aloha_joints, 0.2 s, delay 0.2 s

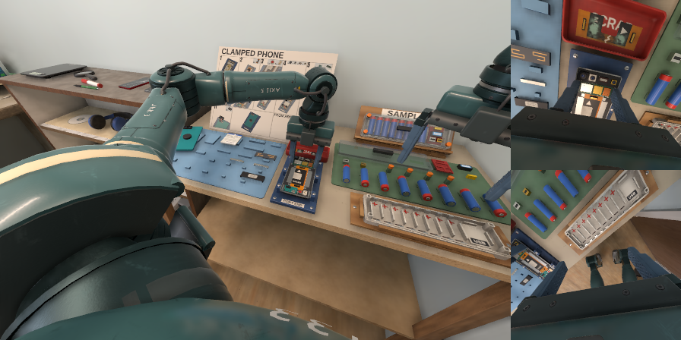R joints 111 3 -91 67 -71 98 -114, 479 38 175, 0 0 -100, 0 -100 0, 110. L joints 98 56 -95 94 -86 90 -114, 491 305 42, 1 0 -100, 47 -88 0, 57. Torso joints 247. Base. Head 48 40. Camera 86 63 384, 51 57 -64, 74 -67 0
[1.704, 0.969, -1.666, 1.635, -1.502, 1.576, -1.987, 0.52, 1.938, 0.047, -1.582, 1.170, -1.233, 1.717, -1.995, 1.00, 0.247, 0.000, 0.000, 0.000, 0.839, 0.699]

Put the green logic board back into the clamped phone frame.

[1.712, 0.970, -1.661, 1.635, -1.496, 1.587, -1.987, 0.52, 1.938, 0.047, -1.582, 1.170, -1.233, 1.717, -1.996, 1.00, 0.247, 0.000, 0.000, 0.000, 0.838, 0.699]
